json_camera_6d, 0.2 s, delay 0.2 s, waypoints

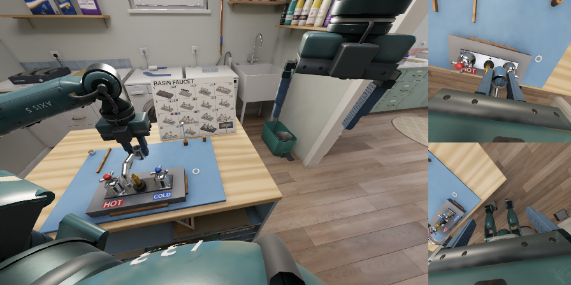R 180 -50 264, 0 76 66, 94 22 -25, 110. L -229 29 436, 0 74 67, 98 -13 15, 30. Base. Camera 493, 0 -76 -66
{"right": {"position": [0.180, -0.050, 0.264], "rotation": [0.328, -0.619, 0.714, 0.945, 0.216, -0.247], "gripper": 0.110}, "left": {"position": [-0.229, 0.029, 0.436], "rotation": [-0.195, -0.658, 0.727, 0.981, -0.129, 0.147], "gripper": 0.030}, "base": [0.000, 0.000, 0.000]}

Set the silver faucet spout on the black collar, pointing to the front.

{"right": {"position": [0.180, -0.050, 0.264], "rotation": [0.328, -0.619, 0.713, 0.945, 0.216, -0.247], "gripper": 0.110}, "left": {"position": [-0.255, 0.073, 0.425], "rotation": [-0.196, -0.645, 0.739, 0.981, -0.126, 0.150], "gripper": 0.019}, "base": [-0.001, 0.000, 0.000]}
